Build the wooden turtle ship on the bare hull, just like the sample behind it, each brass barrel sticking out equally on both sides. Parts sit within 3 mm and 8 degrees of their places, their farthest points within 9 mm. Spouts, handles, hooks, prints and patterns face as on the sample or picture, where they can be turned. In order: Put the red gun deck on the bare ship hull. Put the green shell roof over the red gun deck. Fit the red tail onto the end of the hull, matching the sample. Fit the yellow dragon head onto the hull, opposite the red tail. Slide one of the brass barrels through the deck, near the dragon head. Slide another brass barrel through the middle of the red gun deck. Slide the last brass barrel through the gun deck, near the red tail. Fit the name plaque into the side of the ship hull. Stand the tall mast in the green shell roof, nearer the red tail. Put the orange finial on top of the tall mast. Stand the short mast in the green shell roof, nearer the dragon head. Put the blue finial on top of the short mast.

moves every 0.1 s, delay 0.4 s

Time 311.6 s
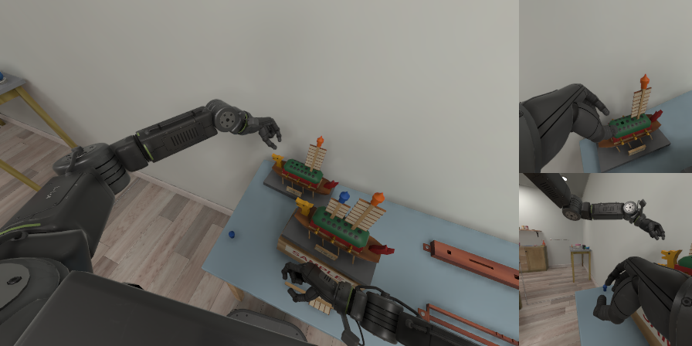C552 R516646276423564498466461586010t514523591i515556592m505537562r492534556l482533550e613597219 L512618371554581476453505412011t513478604i513444605m505463562r492466555l482467550e419582313 E515552

R516514499491521489500
R513512499490521488500
R511510499489520487500
R509509499489520487500
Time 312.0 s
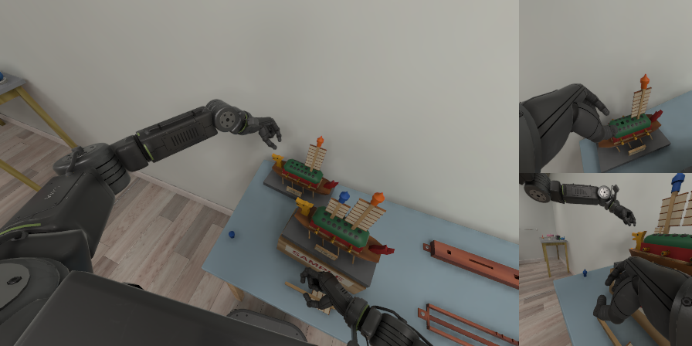C552 R527653276428569512487470594010t514523591i515556592m505537562r492534556l482533550e607599200 L512618371554581476453505412011t513478604i513444605m505463562r492466555l482467550e419582313 E515552

R507508499489519487500
R504507499488519487500e448517480
R502505499488518486500
R501505499488518486500
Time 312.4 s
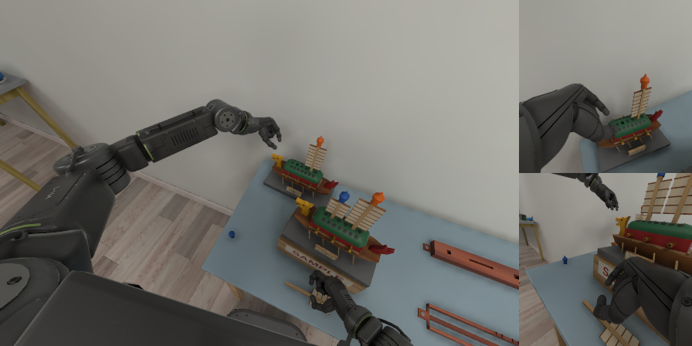C552 R532658276441579518505481598010t514523591i515556592m505537562r492534556l482533550e595603186 L512618371554581476453505412011t513478604i513444605m505463562r492466555l482467550e419583314 E515552

R501506500488517486500
R500511499489515487500
R499515500490513489500
R498518500
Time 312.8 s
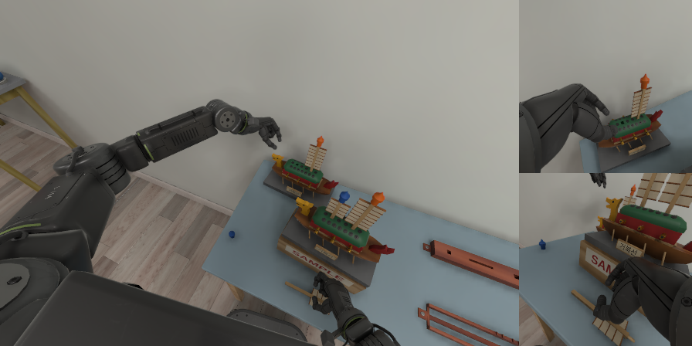C552 R535662276458589518523492597010t514523591i515556592m505537562r492534556l482533550e579608178 L512618371554581476453505412011t513478604i513444605m505463562r492466555l482467550e419583314 E515552

R498518500497505496500
R499514500
hold
R500502499500500500500
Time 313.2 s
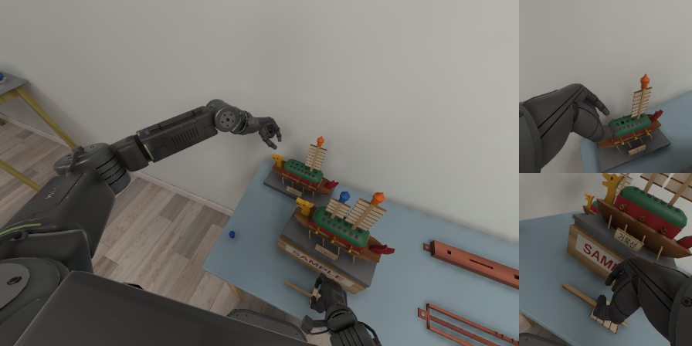C552 R536664275473595513538498592010t514523591i515556592m505537562r492534556l482533550e562613177 L512618371554581476453505412011t513478604i513444605m505463562r492466555l482467550e420582314 E515552

R500500499
hold
hold
hold
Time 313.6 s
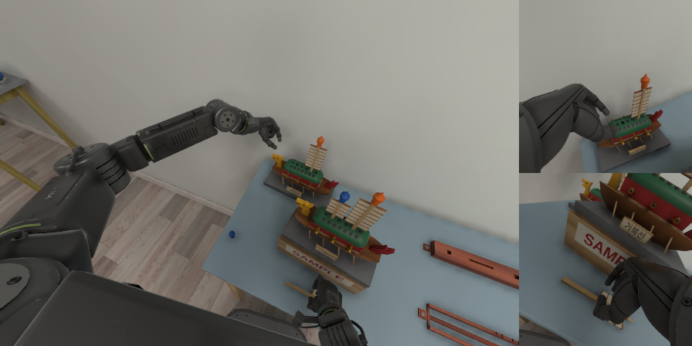C552 R535670276478597510544500590010t514523591i515556592m505537562r492534556l482533550e557615178 L512618371554581476453505412011t513478604i513444605m505463562r492466555l482467550e419582314 E515552

hold
R500500500
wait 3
R499504499
R498509500
R497515500
R496518501
R497518500
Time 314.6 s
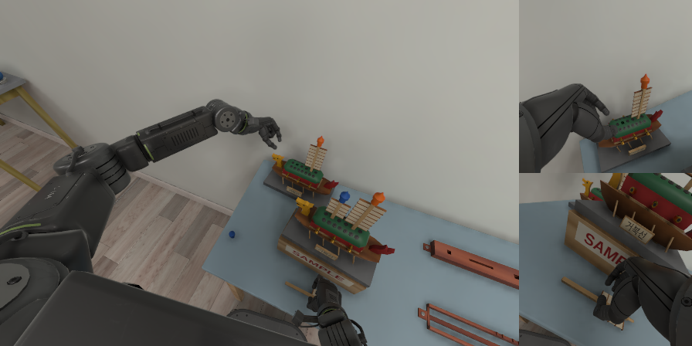C552 R535670276478597510543500590010t514523591i515556592m505537562r492534556l482533550e557615179 L512618371554581476453505412011t513478604i513444605m505463562r492466555l482467550e419582314 E515552

R497516500
R498513500
R498511500
R499507499
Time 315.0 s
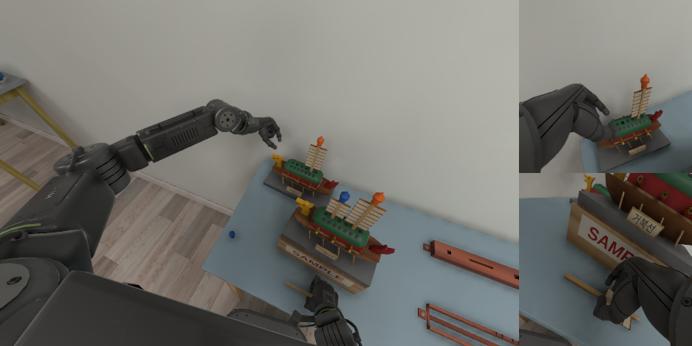C552 R534675276478597510543500590010t514523591i515556592m505537562r492534556l482533550e555616179 L512618371554581476453505412011t513478604i513444605m505463562r492466555l482467550e419582314 E515552

R500504499
hold
hold
hold
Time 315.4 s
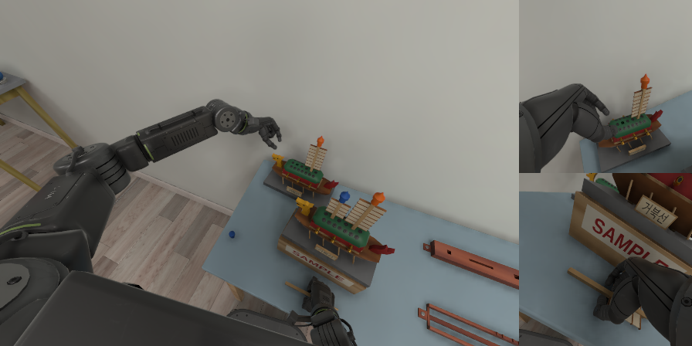C552 R534679276478597510543500590010t514523591i515556592m505537562r492534556l482533550e554616181 L512618371554581476453505412011t513478604i513444605m505463562r492466555l482467550e419582314 E515552

Rt500505500i500495500
R500500498
Ri500495500
Ri501495500
Ri501495500
Rt500501500i501495500
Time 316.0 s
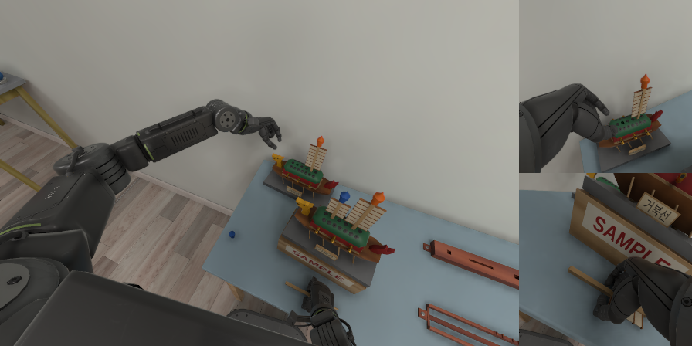C552 R534680276478597510543500590009t514524591i514555592m505537562r492534556l482533550e554617181 L512618371554581476453505412011t513478604i513444605m505463562r492466555l482467550e420582314 E515552

Rt500503500i500495500
Rt500501499i500498499r500500499
R501499499t501504497i501496496m500500498r500500498l500500498
R501496499t501508495i502493494m500500497r500500497l501500498
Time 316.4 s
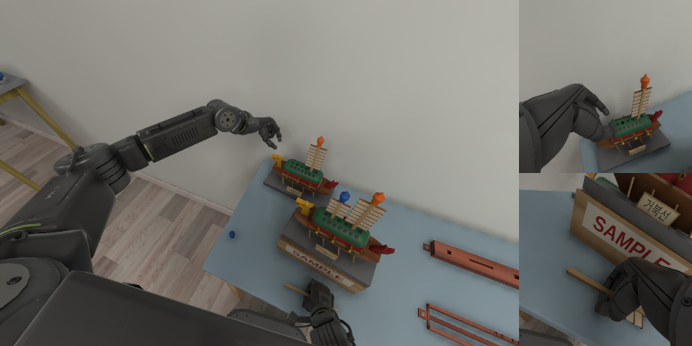C552 R533680276478597510543500590001t515528591i516548592m505537562r492534556l482533550e554616181 L512618371554581476453505412011t513478604i513444605m505463562r492466555l482467550e420582314 E515552

R500493499
R500490499t501509496i501491495m500500497r500500498l501501498e504499499
R500489499r500500498l501500498e504499499
R500488499m500500497r500500498l500500498e504499499
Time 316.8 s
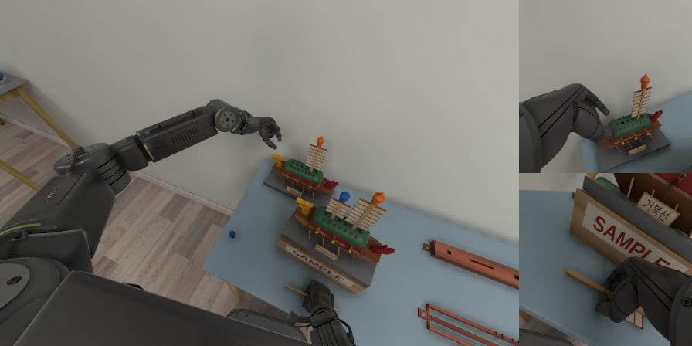C552 R533680276478597510543500590000t515529590i516546592m505537562r492534555l482533550e554616181 L512618371554581476453505412011t513478604i513444605m505463562r492466555l482467550e419582314 E515552

R500487499r500500498l500500498
R500487499
R500489499m500500498r500500498l500500498
hold
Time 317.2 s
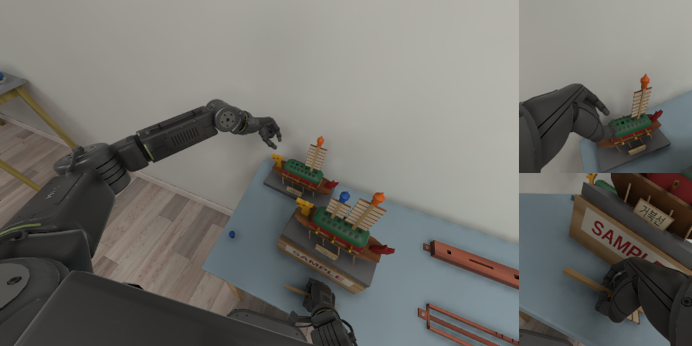C552 R534678276478597510543500590000t515529590i519546591m505537558r492534552l483533547e554616180 L512618371554581476453505412011t513478604i513444605m505463562r492466555l482467550e420582314 E515552

hold
Rt502509496m500501498r500501498l500501499
hold
hold
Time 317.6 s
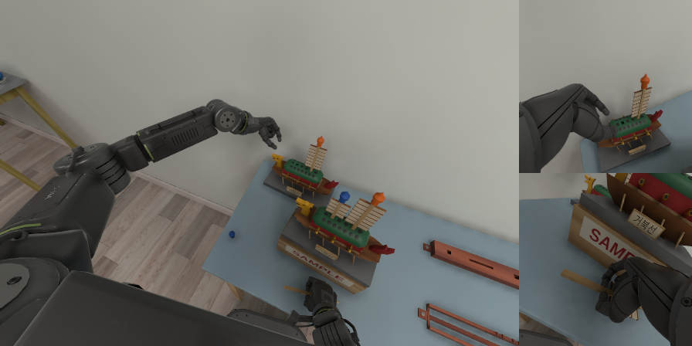C552 R533674276478597510543500590000t514529590i519545591m505537556r492533550l482533545e555616179 L512618371554581476453505412011t513478604i513444605m505463562r492466555l482467550e419582314 E515552

R499498499502498500500
R497496499504496499500
R493493499508493499500
R490490500511490499500t503509496r500501499l500501499
R486487500514487499500
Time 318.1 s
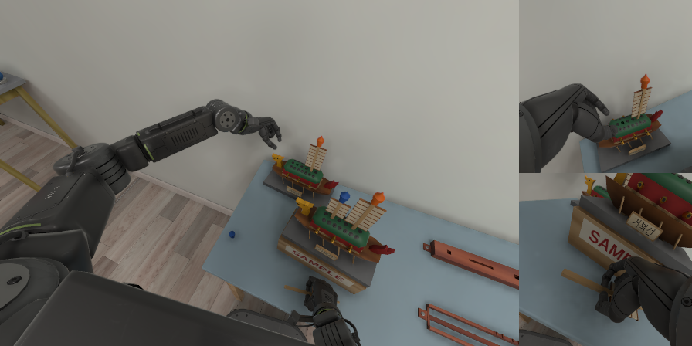C552 R533673276478597510543500590000t515530590i519545591m505538553r492534548l482534543e555615179 L512618371554581476453505412011t513478604i513444605m505463562r492466555l482467550e419582314 E515552

R484485500516485499500
R483483501517484499500
R482481503518483498500
R481479505517483498500
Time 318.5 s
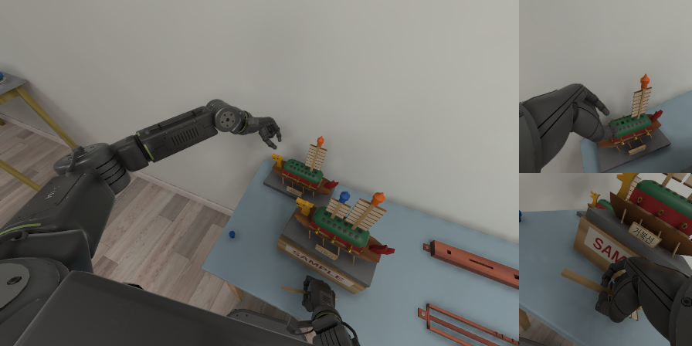C552 R531671277478596517536492593000t515530590i519545591m505538553r492535547l482535543e557614178 L512618371554581476453505412011t513478604i513444605m505463562r492466555l482467550e419582314 E515552

R480478508517482497500
R480476511516482496500
R479473515515481495500
R479470520514481493500
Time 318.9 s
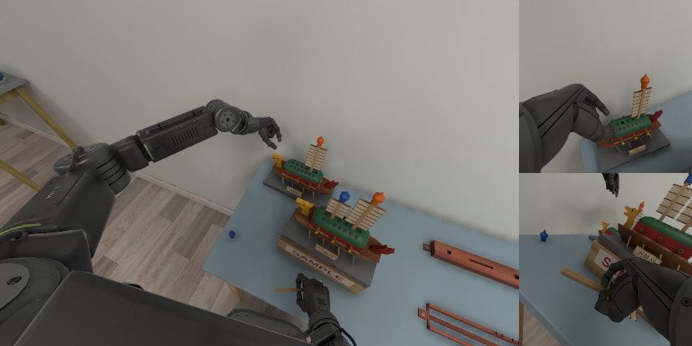C552 R526666278476593529520476595000t515529590i519545592m505538553r492535547l482535542e560612176 L512618371554581476453505412011t513478604i513444605m505463562r492466555l482467550e419582314 E515552

R478468524513481492500
R478465529511481489500
R478463534509482487500t503509495i498491494r499501500
R479462540507483484500
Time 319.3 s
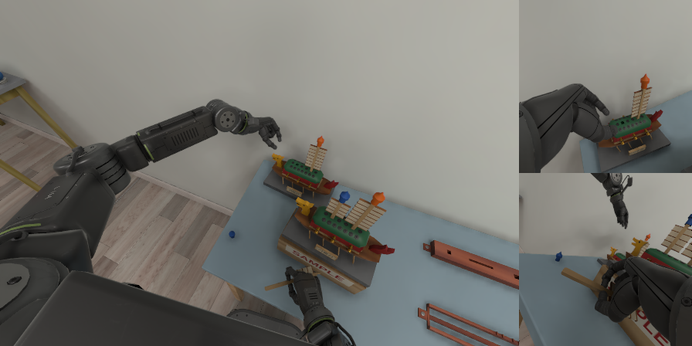C552 R518657283473587541497456590000t515529590i519545592m505538553r492535547l482535542e566613178 L512618371554581476453505412011t513478604i513444605m505463562r492466555l482467550e420583314 E515552

R480461543505485482500
R481462545504487480500e509511590
R482464545503490478500
R485468544504493477500
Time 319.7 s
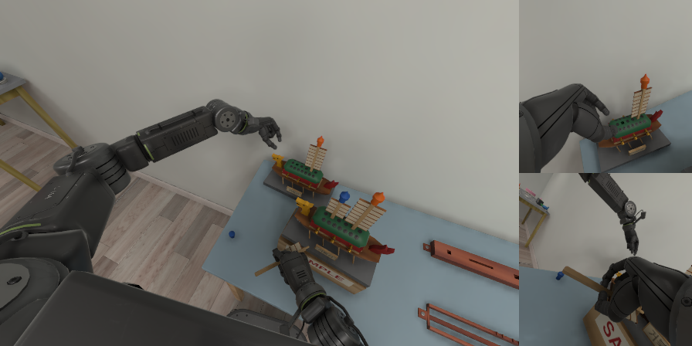C552 R512647291474585546476448582000t516529590i519546591m505538553r492535547l482535542e576619194 L512618371554581476453505412011t513478604i513444605m505463562r492466555l482467550e419582314 E515552

R487472541504496477500
R489477537506498477500
R491482533507500477500
R493486529509502477500
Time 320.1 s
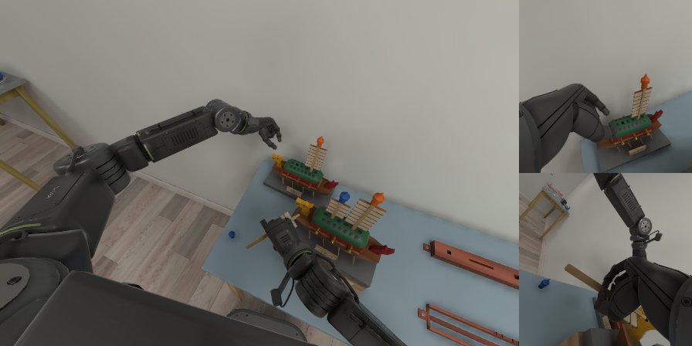C552 R505634308488587548451453573000t517529590i518546591m505538553r491536547l482535542e580623221 L512618371554581476453505412011t513478604i513444605m505463562r492466555l482467550e419582313 E515552

R494490525511504478500
R496494522512504479500
R497496519513505480500 L500498498
R498498516514504481500 L497494494500501501500
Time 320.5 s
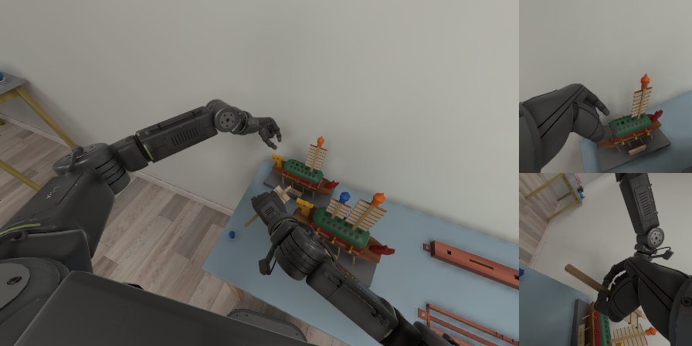C552 R502626320510584553438463569000t517529590i518546591m505538553r491536547l482535542e573624241 L512618371554581476453505412011t513478604i513444605m505463562r492466555l482467550e419582313 E515552

R498500515515504481500e490497513 L494489490501502502500
R499502514515504481500e492497512 L488479482501503504500
R499503513516503482500e493497511 L483470475502505505500
R500503513516503482500e495497509 L478461469502506507500
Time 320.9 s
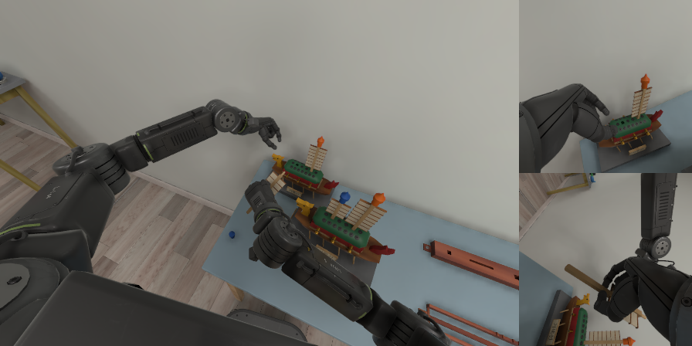C552 R502624329532571563433470568000t517529590i518546591m505538553r491536547l482535542e566623250 L512618371554581476453505412011t513478604i513444605m505463562r492466555l482467550e419582313 E515552

R501503513517502482500 L474456464502508508500
R501503514517501482500 L473452461502508508500
R501504514517500483500 L473454460502508508500
R502504513515499484500 L478465463502508507500
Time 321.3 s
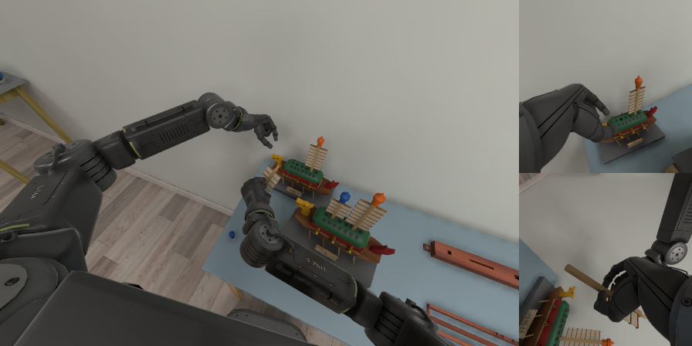C552 R502624334548551572430473566000t517529590i518546591m505538553r491536547l482535542e563622253 L507611365549583475449504414011t513478604i513444605m505463562r492466555l482467550e414579312 E515552

R503503512514499486500 L485479467501507506500
R502502510511499489500 L495495475
R502502507508499492500 L501506484
R501501504 L504508491500501501500
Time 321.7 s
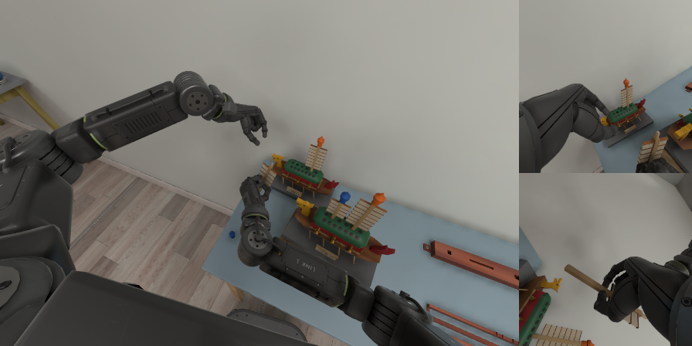C552 R502625339557525578426475562000t517529590i518546591m505538553r491536547l482535542e562621256 L498596353540588474442502418011t513478604i513444605m505463562r492466555l482467550e404571308 E515552

hold
hold
L501500498
hold
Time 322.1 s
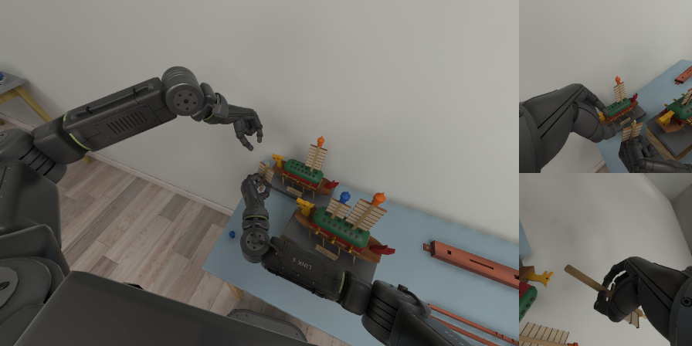C552 R503625343558508581422478558000t517529590i518546591m505538553r491536547l482535542e562619259 L496595346535590473439500421011t513478604i513444605m505463562r492466555l482467550e400568306 E515552

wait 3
R502499498 L503499498
hold
hold
R501499499
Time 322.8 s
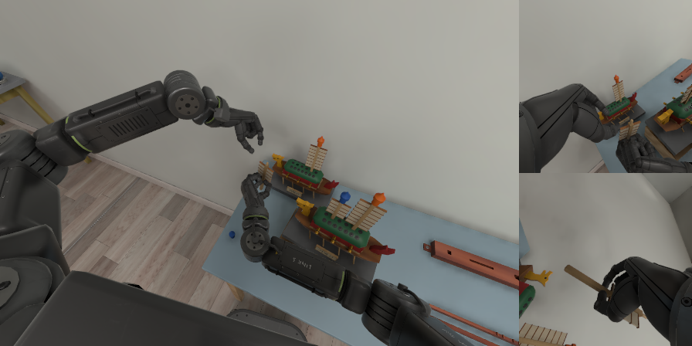C552 R503625343558507581422478558000t517529590i518546591m505538553r491536547l482535542e562619259 L496596346535590473438500421011t513478604i513444605m505463562r492466555l482467550e400569306 E515552

hold
hold
L503501496502500501500
L506502494504501503500
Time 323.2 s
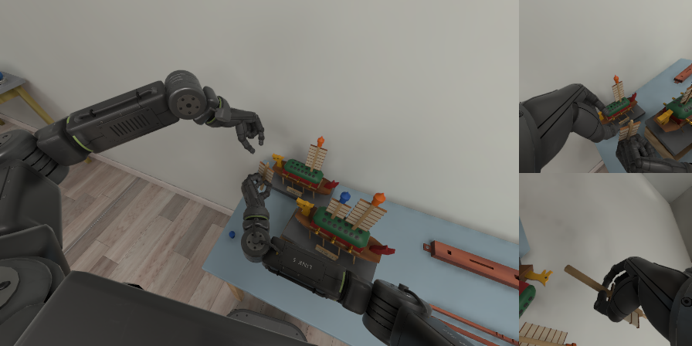C552 R503625343558507581422478558000t517529590i518546591m505538553r491536547l482535542e562619259 L497596346535590473438500421011t513478604i513444605m505463562r492466555l482467550e400569306 E515552

L510505489507501505500
L513507486509501507500
L514510484509501507500
L513513485508501506500
L511517488506501504500
L509518492
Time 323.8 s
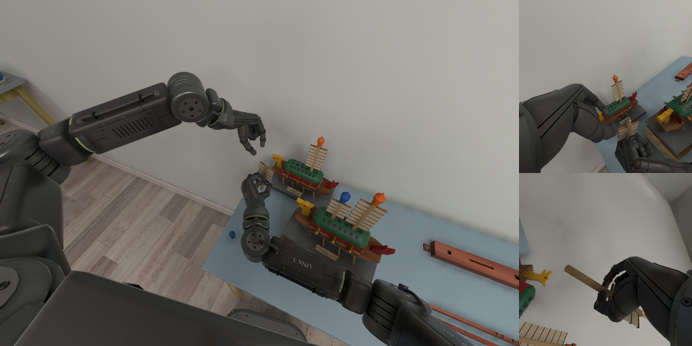C552 R503625343558507581422478558000t517529590i518546591m505538553r491536547l482535542e562619259 L498596344532592476438501422011t513478604i513444605m505463562r492466555l482467550e401569307 E515552

L507518495
L505515496
L503510497
L502505497
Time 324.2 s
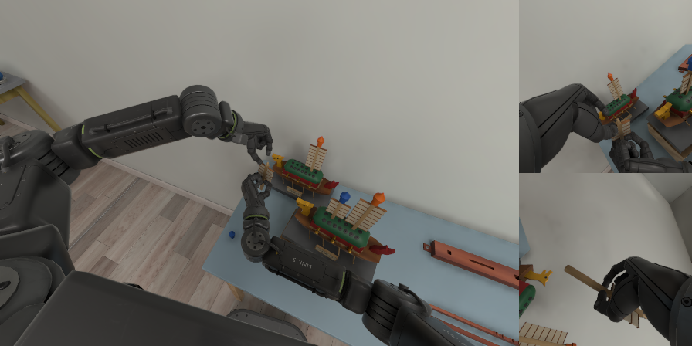C552 R503625343558507581422478558000t517529590i518546591m505538553r491536547l482535542e562619259 L502601340526595484437504423011t513478604i513444605m505463562r492466555l482467550e404571308 E515552

hold
hold
hold
Lt500497500i500502500
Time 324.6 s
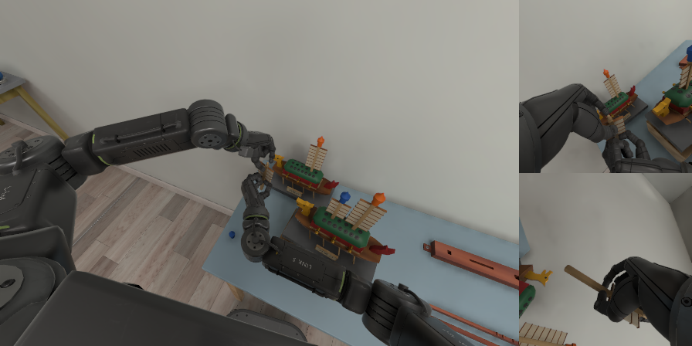C552 R503625343558507581422478558000t517529590i518546591m505538553r491536547l482535542e562619259 L503606339525596486436505423011t513478604i513444605m505463562r492466555l482467550e405574308 E515552

Lt500495500i500504500
Li500504500
Lt500495500i501504500
Lt500496500i501504500
Lt500496500i501504500
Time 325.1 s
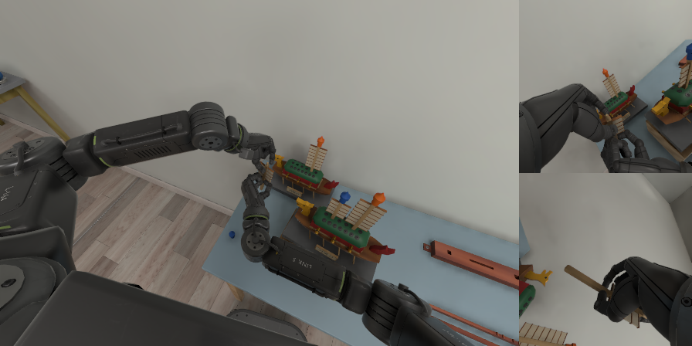C552 R503625343558507581422478558000t517529590i518546591m505538553r491536547l482535542e562619259 L504607339525596486436505423010t513476605i513445605m505463562r492466555l482467550e405574308 E515552

Lt500496500i500504500
Lt500495500i500504500
Lt500497499i500503499
Lt501490496i502510496m500500498r500500498l500500498
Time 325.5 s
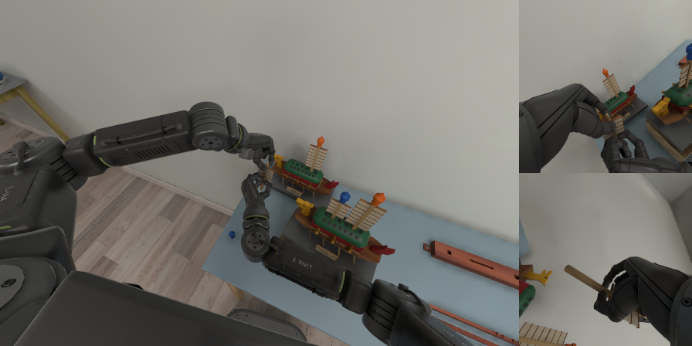C552 R503625343558507581422478558000t517529590i518546591m505538553r491536547l482535542e562619259 L504607339525596486436505423001t513471605i514450605m505463562r492466555l482467550e405574308 E515552

Lt502484493i503516493m500500497
Lt502483493i503516493r500500497l501500498
Lt501483493i502517493m500500497l501500498
Lr500500498
Rt501509496 Lm500500497r500500498l500500498
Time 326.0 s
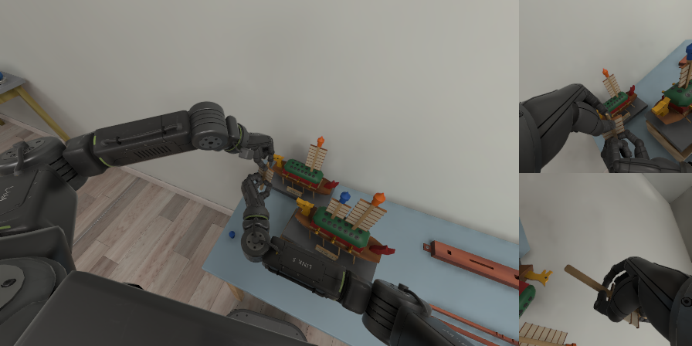C552 R503625343558507581422478558000t517529590i518546591m505538553r491536547l482535542e562619259 L504607339525596486436505423000t513469605i514452605m505463562r492466555l482467550e405574308 E515552

Lt501483493r500500498l500500498
Lt502489496i497510495m500500497r500500498
Lt502494498i496505497r500500498l500500498
Lt503496499i497504498m500500498r499500498l500499498
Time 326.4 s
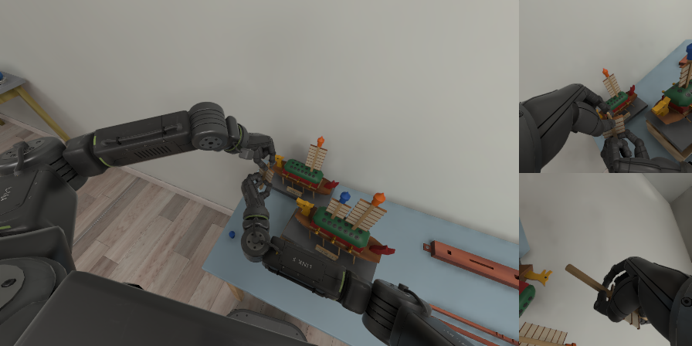C552 R503625343558507581422478558000t517529590i518546592m505538553r491536547l482535542e562619259 L504607339525596486437505423000t514468604i519453606m505463558r492466552l483467547e405574308 E515552

Lt502498499i500503499m500500499r500500499l500500499
Lt500499500i502501500m500500501r500500501l500500501
Lt499500500i502500500
Lt500501500i502498500
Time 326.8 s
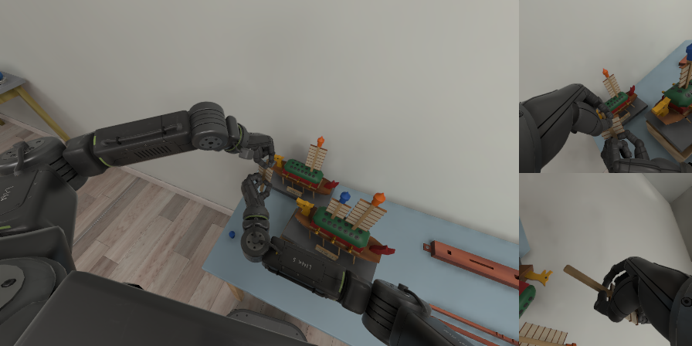C552 R503625343558507581422478558000t517529590i518546592m505538553r491536547l482535542e562619259 L504607339525596486437505423000t511464603i517456605m505463555r492466550l483467545e405574308 E515552

Lt500502500i501497500
Lt500503500i501497500m500500501r500500501
Lt501509501i499491501m500500503r500500502l500500501
Lt501509501i497489501m500500505l500500503
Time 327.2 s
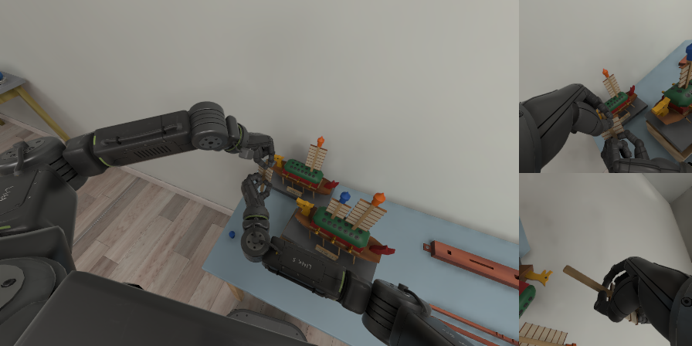C552 R503625343558507581422478558000t517529590i518546592m505538553r491536547l482535542e562619259 L504607339525596486436505423000t511465603i517455605m505463555r492466550l482467545e405574308 E515552

Lt501507501i496489501m500500505r500500502
Lt500504500i494493500m500500504r500500502l500500503
Lt500502500i495496500
Li495498500r500500502
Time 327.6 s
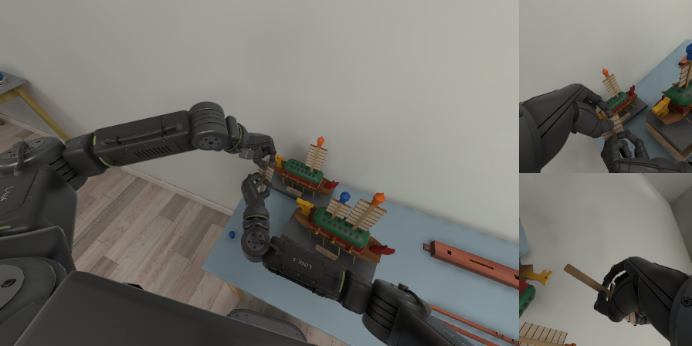C552 R503625343558507581422478558000t517529590i518546592m505538553r491536547l482535542e562619259 L504607339525596486436505423000t511469604i518451605m505463556r492466551l482467545e405574308 E515552

Li497500500l500500501
hold
Li498502499r500500501
Li498503499
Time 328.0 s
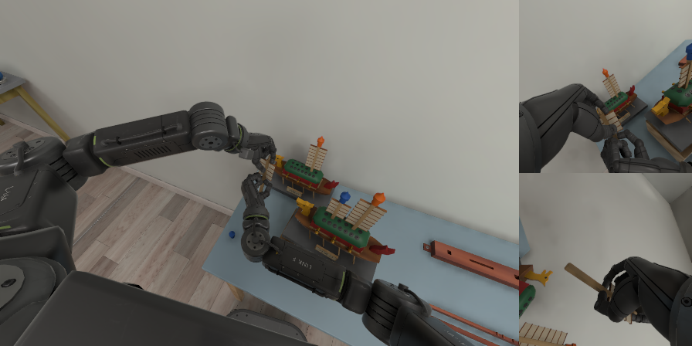C552 R503625343558507581422478558000t516529590i518546592m505538553r491536547l482535542e562619259 L504607339525596486436505423012t512476604i512440605m505463562r492466553l482467549e405574308 E515552

Li498503499
L502498498i498503500
L504495497
L506494498i498503500
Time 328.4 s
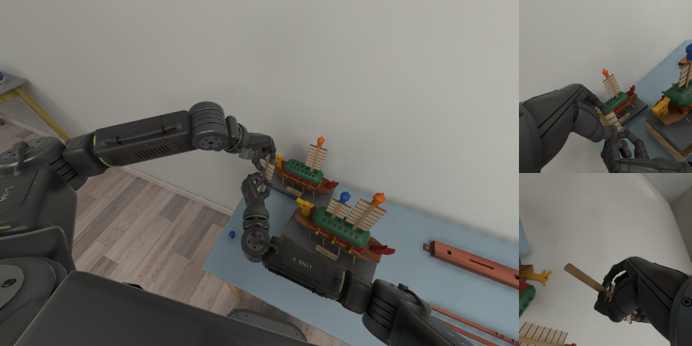C552 R503625343558507581422478558000t516529590i518546592m505538553r491536547l482535542e562619259 L504607339525596486436505423012t512477604i512441605m505463562r492467555l482467550e405574308 E515552

L508494499
L508497503i499502499
L507500506i499500500
L504503508i500499500
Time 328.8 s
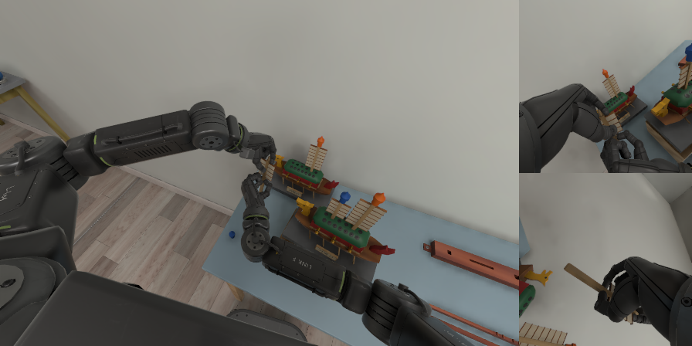C552 R503625343558507581422478558000t516529590i518546592m505538553r491536547l482535542e562619259 L504606339525596486436505423011t512477604i512443605m505463562r492467555l482467550e405574308 E515552

L500505508
L498506505
L498505503
L499503500
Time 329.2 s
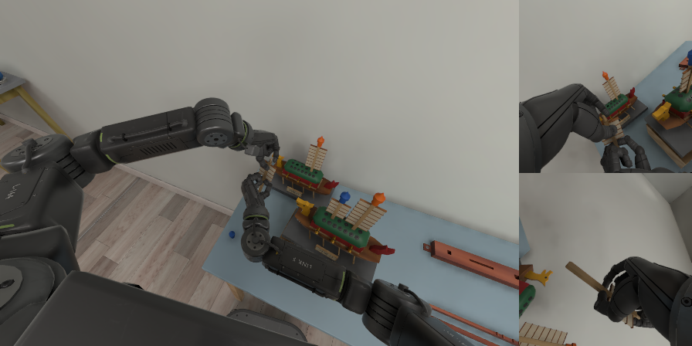C552 R503625343558507581422478558000t517529590i518546591m505538553r491536547l482535542e562619259 L506605340525596485436505423010t512477604i512444605m505463562r492467555l482467550e408574310 E515552

hold
L500500499
hold
hold
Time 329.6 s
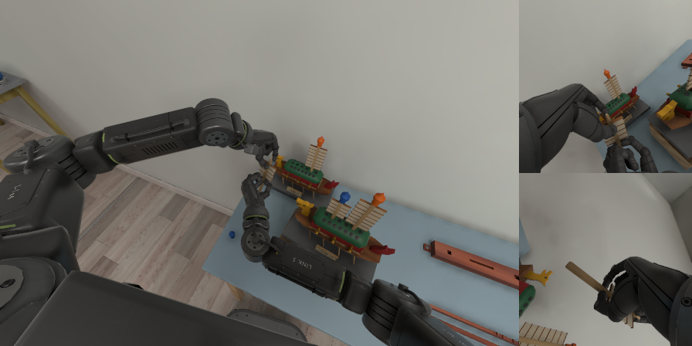C552 R503625343558507581422478558000t517529590i518546591m505538553r491536547l482535542e562619259 L506607342525596485436505423011t512477604i513444605m505463562r492467555l482467550e408575310 E515552

hold
L497501495t500495500i500505500e497496499
L494502493
L494502493i501505500
Lt501496500i501506500
Lt500496500
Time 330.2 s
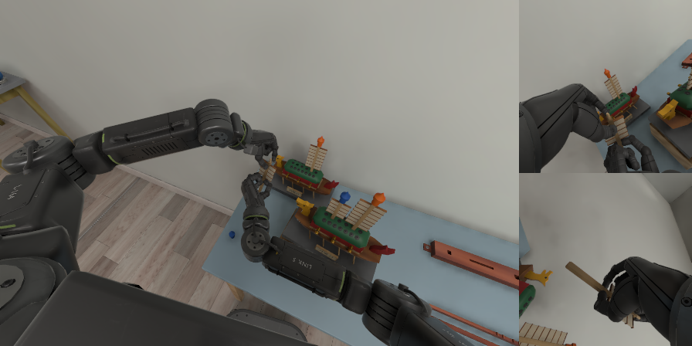C552 R503625343558507581422478558000t517529590i518546591m505538553r491536547l482535542e562619259 L505608343525596486436505423010t512477604i513444605m505463562r492467555l482467550e408575310 E515552

Lt500496500i500506500
Lt500499500i500502500
Lt501495498i501506497r500500499
Lt501491497i502510496m500500497r500500498l501500498
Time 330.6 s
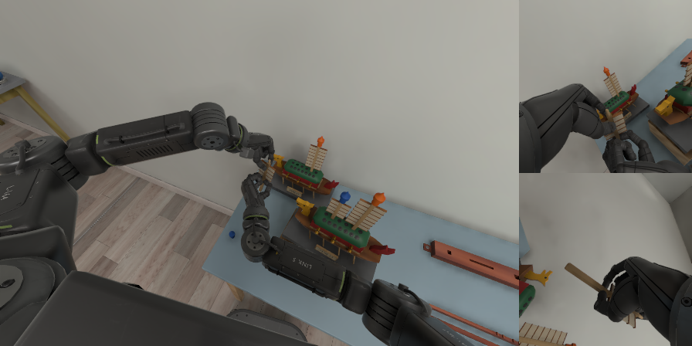C552 R503625343558507581422478558000t517529590i518545591m505538553r491536547l482535542e562619259 L504608341525596486436505423001t513471604i513451606m505463562r492467555l482467550e406574309 E515552

Lr500500497
Lt501491497
Lm500500497r500500498l500500498
Lr500500498
